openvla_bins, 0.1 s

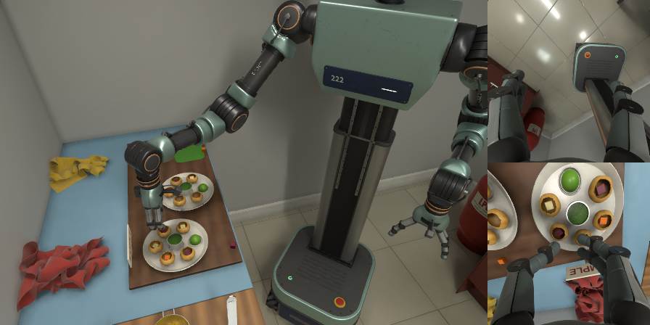R -251 169 977, 1 78 63, 6 63 -78, 25, tips 0 -22 146, 12 21 147, -12 21 147. L 527 240 994, 1 78 63, -86 -31 40, 126, tips 0 75 145, 12 -74 147, -12 -74 147. Base. Camera 859, -1 -78 -63

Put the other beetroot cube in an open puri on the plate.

142 130 128 128 135 133 52 128 128 128 128 128 128 128 128 128 128 128 128 128 128 128 255 128 128 128 128 128 128 128 128 128 128 128 128
